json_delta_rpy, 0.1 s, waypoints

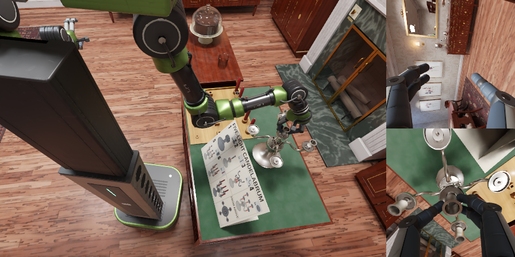R 178 -729 1056, 0 1 -100, 34 94 1, 19, tips 0 -18 143, 12 19 146, -12 18 145. L 501 325 1233, 95 24 -18, -17 -4 -98, 80, tips 0 49 146, 12 -48 147, -12 -48 147. Base. Camera -347 -345 1817, 53 5 -85, 12 -99 2

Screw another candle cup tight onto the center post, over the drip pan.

{"right": {"position": {"x": -0.2, "y": -0.8, "z": 0.3}, "rotation": {"roll": -0.5, "pitch": 0.4, "yaw": -32.2}, "grip": 0.04, "thumb": {"thumb_x": 0.0, "thumb_y": 20.0, "thumb_z": -8.5}, "index": {"index_x": 0.0, "index_y": -17.9, "index_z": -6.5}, "middle": {"middle_x": 0.0, "middle_y": -17.8, "middle_z": -6.6}}, "left": {"position": {"x": 0.5, "y": -0.5, "z": -0.1}, "rotation": {"roll": 0.2, "pitch": 0.6, "yaw": 0.2}, "thumb": {"thumb_x": 0.0, "thumb_y": 0.2, "thumb_z": 0.0}, "index": {"index_x": 0.0, "index_y": 0.0, "index_z": -0.4}, "middle": {"middle_x": 0.0, "middle_y": 0.0, "middle_z": -0.4}}, "base": {"forward": -0.2, "left": 0.0, "turn_left": 0.0}}
